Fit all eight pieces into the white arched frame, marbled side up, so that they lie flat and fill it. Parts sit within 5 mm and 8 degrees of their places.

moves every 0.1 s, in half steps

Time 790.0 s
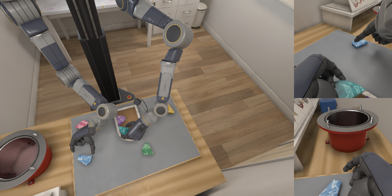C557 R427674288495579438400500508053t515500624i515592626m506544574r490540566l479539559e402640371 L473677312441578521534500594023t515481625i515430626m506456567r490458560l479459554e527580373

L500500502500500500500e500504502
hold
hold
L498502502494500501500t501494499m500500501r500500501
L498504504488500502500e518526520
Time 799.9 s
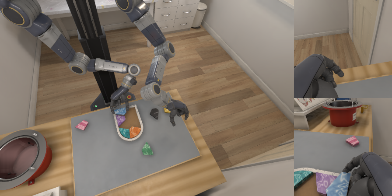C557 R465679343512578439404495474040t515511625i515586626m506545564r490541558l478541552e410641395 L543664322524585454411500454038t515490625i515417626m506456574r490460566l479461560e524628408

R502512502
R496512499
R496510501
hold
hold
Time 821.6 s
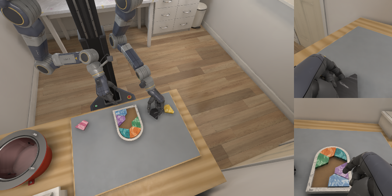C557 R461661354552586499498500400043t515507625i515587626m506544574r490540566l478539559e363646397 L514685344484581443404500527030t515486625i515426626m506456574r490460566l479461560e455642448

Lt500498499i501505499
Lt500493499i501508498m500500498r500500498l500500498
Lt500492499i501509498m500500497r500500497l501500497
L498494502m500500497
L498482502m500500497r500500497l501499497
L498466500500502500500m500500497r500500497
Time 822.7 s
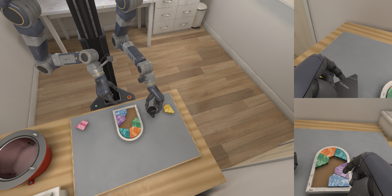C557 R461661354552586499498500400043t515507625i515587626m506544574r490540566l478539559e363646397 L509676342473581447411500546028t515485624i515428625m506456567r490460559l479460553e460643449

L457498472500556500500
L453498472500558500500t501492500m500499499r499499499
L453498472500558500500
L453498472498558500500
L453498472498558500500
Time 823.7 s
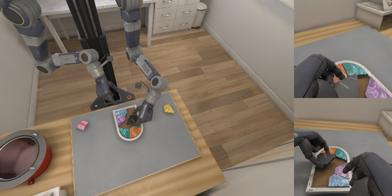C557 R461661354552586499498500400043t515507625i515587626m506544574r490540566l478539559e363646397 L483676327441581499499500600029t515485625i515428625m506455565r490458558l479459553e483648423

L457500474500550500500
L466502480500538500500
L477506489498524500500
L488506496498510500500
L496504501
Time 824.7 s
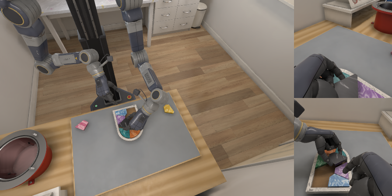C557 R461661354552586499498500400043t515507625i515587626m506544574r490540566l478539559e362646397 L475677323443581517529500596029t516485625i515427625m506455565r490458558l479459552e490645412

L500504500
L500510500
L500510500
L500506500
L498502502
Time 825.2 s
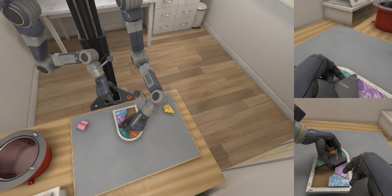C557 R461661354552586499498500400043t515507625i515587626m506544574r490540566l478539559e363646397 L475680323443581517529500596029t517485625i514427625m506455565r490458557l479459552e490645411

L498500502
Lt499492499i501508499
hold
Lt499494499i501506499
Lt500498500i500502500
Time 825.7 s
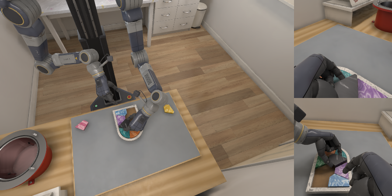C557 R461661354552586499498500400043t515507625i515587626m506544574r490540566l478539559e363646397 L475680323443581517529501596029t516485624i515427626m506455565r490458557l479459552e490645411

Lt501501500i500499500
Lt501502500i500498500
Lt501503500i500496500
Lt501504500i500495500
Lt499503500i500492500m500501504r500502503l500502502
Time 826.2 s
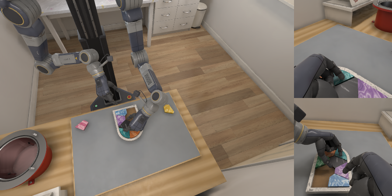C557 R461661354552586499498500400043t515507625i515587626m506544574r490540566l478539559e363646397 L475680323443581517529501596034t517489625i514423626m506455565r490458557l479459552e490645411

Lt499500500i500493500m500501507r500503504l501502503
Lm500501507r500501506l501502503
Lt499499500i500499500m500500505l501501503
Lr500499503l500500502
Lm500500502r500500502l500500502
Lr500500502l500500502
hold
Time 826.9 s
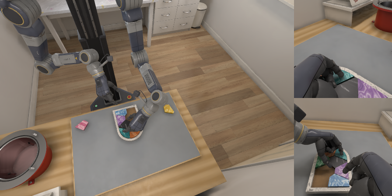C557 R461661354552586499498500400043t515507625i515587626m506544574r490540566l478539559e363646397 L475680323443581517529500596037t515489625i514417626m506457574r490460566l479461559e490645411

Ll500500501
L500498502t500503500i501497500
L500490502
L500480502
L503468506500496500500
L512458518500490500500
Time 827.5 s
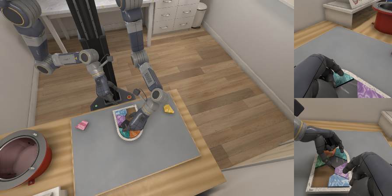C557 R461661354552586499498500400043t515507625i515587626m506544574r490540566l478539559e363646397 L476676323443581516528500596041t515491625i515414626m506457574r490460566l478461559e490645412

L529458540500478500500
L546460562500464502500
L558458580500454502500
L566456587500450502500
L567454589502448502500
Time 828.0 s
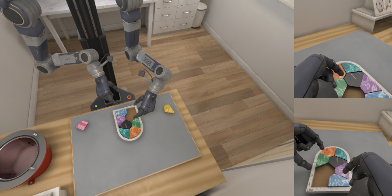C557 R461661354552586499498500400043t515507625i515587626m506544574r490540566l478539559e362646397 L489664339440580495493501600041t515492625i515414626m506457574r490460566l478461559e479648429

L567454591502448502500
L567454591500446500500
L567454591500446500500
R506500501 L567454589500448502500
R518502500 L567454589500448502500
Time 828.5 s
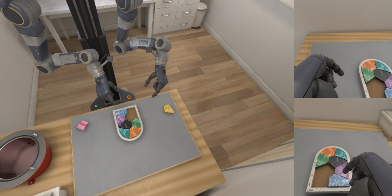C557 R461661354552586499498500400043t515507625i515587626m506544574r490540566l478539559e363646397 L507652363450579466445501584041t515492625i515414626m506457574r490460566l478461559e462645441

R546508500499500496500 L567454589500446502500e461492491
R575514497499500494500 L566454587500448502500e473494478
R595518496501500494500 L560458580500452502500e487498476
R605518495501500492500 L553464571500458500500
R609520496499500492500 L536476549500472500500
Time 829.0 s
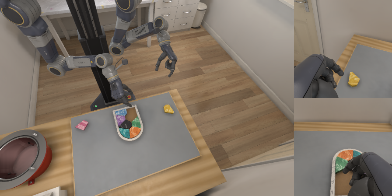C557 R482665353556583499498500400043t515507625i515587626m506544574r490540566l478539559e381648395 L525640384469579447413500550041t515492625i515414626m506457574r490460566l478461559e455644437

R611520496499500492500 L519486525500486500500
R610520494499500492500e591486501 L505494509500494500500
R608520494499500492500 L499498504
R607520498499500490500
R601518495499500492500
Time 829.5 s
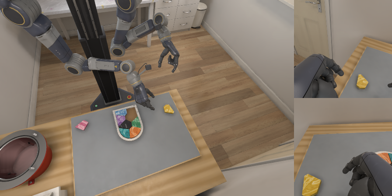C557 R513671352562579499498500400043t515507625i515587626m506544574r490540566l478539559e405643395 L527638388473579445410500544041t515492625i515414626m506457574r490460566l478461559e456644435

R579516496499500494500
R553512499501500494500
R526510499
R506506501
hold
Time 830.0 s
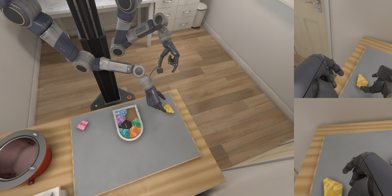C557 R527674351564577499498500400043t515507625i515587626m506544574r490540566l478539559e417638393 L527638388473579445410500544041t515492625i515414626m506457574r490460566l478461559e456644435

R498500502
hold
hold
hold
hold
R496498499
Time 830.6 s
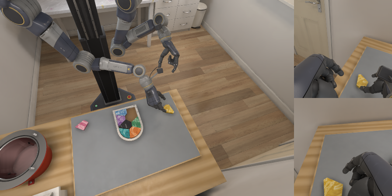C557 R527675351564577499499500400043t515507625i515587626m506544574r490540566l478539559e417638393 L527638388473579445410500544041t515492625i515414626m506457574r490460566l478461559e456644435

R494498499
hold
hold
hold
R506506501
R512514502
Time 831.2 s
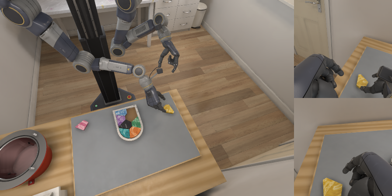C557 R527675351564577499499500400043t515507625i515587626m506544574r490540566l478539559e417638393 L527638388473579445410500544041t515492625i515414626m506457574r490460566l478461559e456644435

R518522500
R522528501
R520530501
R514528502
R506522501
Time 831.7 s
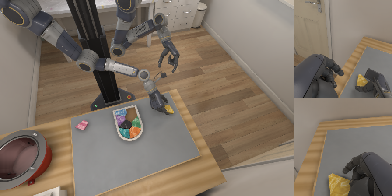C557 R533683351564577499499500400043t515507625i515587626m506544574r490540566l478539559e423634392 L528638388473579445410500544041t515492625i515414626m506457574r490460566l478461559e456644435

R500514502
R498506502
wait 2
Rt500503500i500497500
Rt500504500i500496500
Ri500496500
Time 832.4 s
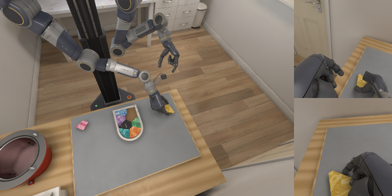C557 R533685351564577499499500400040t515508625i515585626m506544574r490540566l478539559e424633391 L527638388473579445410500544041t515492625i515414626m506457574r490460566l478461559e456644435

Rt500503500i500496500
Rt500503500i500496500
Rt500503500i500496500
Rt500503500i500495500
Rt500503500i500495500
Rt500503500i500499500
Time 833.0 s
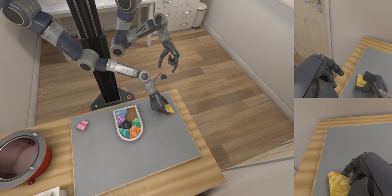C557 R533685351564577499499500400033t515512625i515578626m506544574r490540566l478539559e424633391 L527638388473579445410500544041t515492625i515414626m506457574r490460566l478461559e456644435

Ri500496499m500500499r500500499
Rt500507499i501493499m500500497r500500497l501501498
hold
R498496500t500508499i501492499m500500497r500500497l501501497
R498486500m500500497r500500497
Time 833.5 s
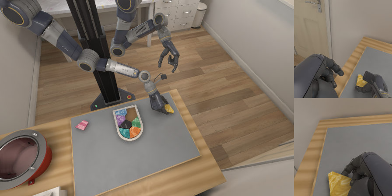C557 R533685351564577499499500400032t515513624i515577625m506544571r490540563l479540556e424633391 L527638388473579445410500544041t515492625i515414626m506457574r490460566l478461559e456644435

R498474500m500500497l500500498
R492460501500496500500m500500497r500500497l500500498
R482452498500492500500
R453466486500478500500m500500497r500501498l500501498
R425486474500464500500
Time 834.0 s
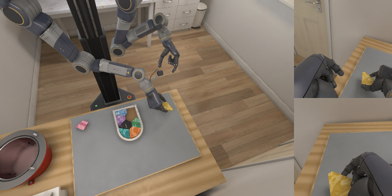C557 R526676349563577507510501401032t515513624i515577625m506544566r490540559l478540553e417638392 L528638388473579445410500544041t515492625i515414626m506457574r490460566l478461559e456644435

R407496468500456500500
R403496468498452498500t501508499m500501498r500501498l500501499
R405496468498450498500
R409498470500452500500
R409498472500452500500
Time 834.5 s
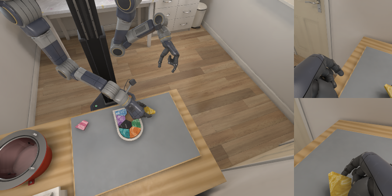C557 R500676340555577533551501414032t515514624i515577625m506545564r490541557l478541552e394646388 L527638387473579445410500544041t515492625i515414626m506457574r490460566l478461559e456644435

R403498471500446500500
R401498469500444500500
R416500475500454498500
R438504482500466498500
R467506492500480500500
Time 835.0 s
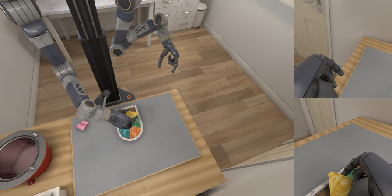C557 R479677334539577551580500440032t515514624i515577625m506545564r490541557l478541552e390646384 L527638387473579445410500544041t515492625i515414626m506457574r490460566l478461559e456644435

R488506498
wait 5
R500500502
hold
hold
R500500502
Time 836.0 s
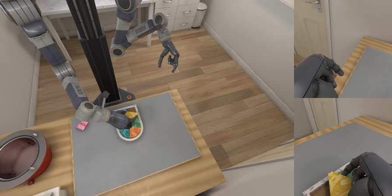C557 R478677334537577552581500442032t515514624i515577625m506545564r490541557l478541552e391646383 L527638388473579445410500544041t515492625i515414626m506457574r490460566l478461559e456644435

R500502502
R500506500
R500508500
R498506502
hold
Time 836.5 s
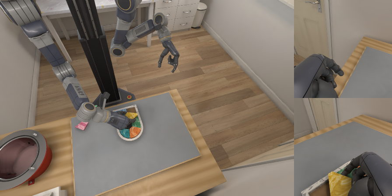C557 R478679334537577552581500442032t515514624i515577625m506545564r490541557l478541552e391646383 L527638387473579445410500544041t515492625i515414626m506457574r490460566l478461559e456644435

hold
hold
Rt501504500i500496500
Rt500501500i500499500
Rt500498500i500501500
Rt500497500i500503500
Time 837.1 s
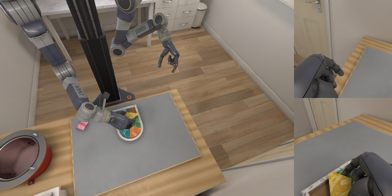C557 R478679334537577552581500442034t515512624i515578625m506545564r490541557l478541552e391646383 L527638387473579445410500544041t515492625i515414626m506457574r490460566l478461559e456644435

Rt500496500i500504500
Ri500505500m500499503r500500502l500500502
Ri500504500m500499505r500498503l501498503
Rm500500506r500499506l500499502
Rm500500506l501498503
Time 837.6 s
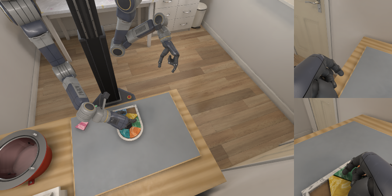C557 R478679334537577552581500442040t515509624i515584625m506544569r490540561l478540555e391646383 L527638388473579445410500544041t515492625i515414626m506457574r490460566l478461559e456644435

Rt500501500m500500505r500500504l501498503
Rt500501500
Rr500500502l500500502
Rm500500501
hold
Rl500500501 Le502500512
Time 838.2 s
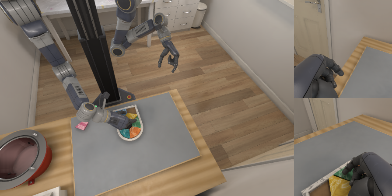C557 R478679334537577552581500442039t515509624i515584625m506544574r490540566l479539559e391646383 L527638388473579445410500544041t515492625i515414626m506457574r490460566l478461559e456644435

Le503498523
Le501496524
Le501496524
Le503496527
Le502496529
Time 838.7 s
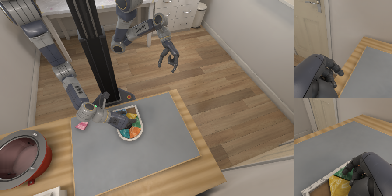C557 R478679334537577552581500442039t515509624i515584625m506544574r490540566l478539559e391646383 L527638388473579445410500544041t515492625i515414626m506457574r490460566l478461559e457644442

R500494500 L494500499500502500500
R500484500 L487502494500504500500e494492519
R494474497500502500500 L468510480500512500500
R485468492 L440520462500524500500
R464472479500504500500 L418526449498534500500
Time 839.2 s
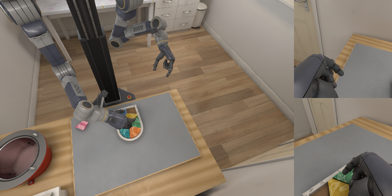C557 R476674333538577552580500441039t515509624i515584625m506544574r490540566l478539559e391646383 L518642381466579449417500556041t515492625i515414626m506457574r490460566l478461559e454641450

R439478458498508500500 L405528441498538500500e490474561
R417486441498512500500 L399532437500540500500e509480556
R406486434500512500500 L399532437500542500500
R400486431500512502500 L401532437500540500500
R400486429498514502500 L399532437500540500500
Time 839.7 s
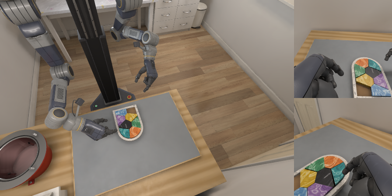C557 R453670315543578546573500432039t515509624i515584625m506544574r490540566l478539559e389646381 L490651364449579466444500583041t515492625i515414626m506457574r490460566l478461559e457637462

R400486431498514502500 L399532435498540500500
R400484431500514502500 L399532437498540500500
R404486433500512502500 L399530437500542500500
R411488438498510502500 L399530435500542500500
R431490453498510502500 L399532435500540500500
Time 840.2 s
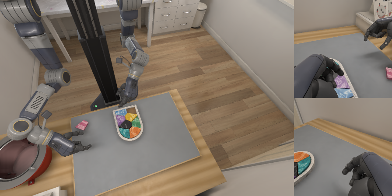C557 R428666296548579540564500423039t515509624i515584625m506544574r490540566l478539559e388643371 L462660347440579488480500598041t515492625i515414626m506457574r490460566l478461559e470644453

R459492473 L399532435498540500500
R483496490 L399532435498540502500
R494498497 L401530435500540502500
L401530435500540500500
L399530435498540500500
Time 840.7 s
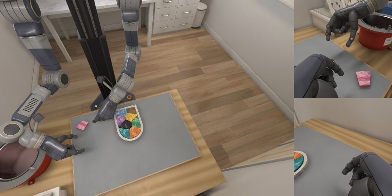C557 R424666293548579539563500423039t515509624i515584625m506544574r490540566l478539559e387642367 L434669330440579512519499598041t515492625i515414626m506457574r490460566l478461559e480648427

L411528442498534502500
L431522455500526502500
R501498504 L457516470500516500500
L482508486498508500500
L497504496
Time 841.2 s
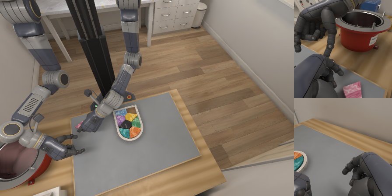C557 R424666293548579539563500423039t515509624i515584625m506544574r490540566l478539559e387642367 L421674321443579523537500593041t515492625i515414626m506457574r490460566l478461559e481645408

hold
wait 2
L502498502
hold
L495506505
L489516507
